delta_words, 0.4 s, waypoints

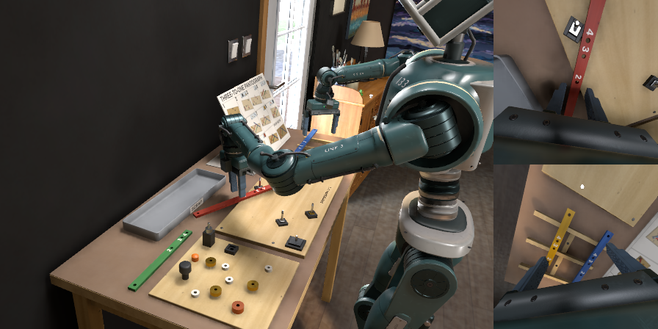R 301 539 1455, -1 100 0, -95 0 -30, 110. L 0 604 1085, 10 99 -3, 55 -8 -83, 36. Base. Camera 642, 2 43 90, 100 -4 0

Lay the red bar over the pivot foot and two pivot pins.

L right 2 down 19 near 2 tipaway 1 tipleft 1 B500500500
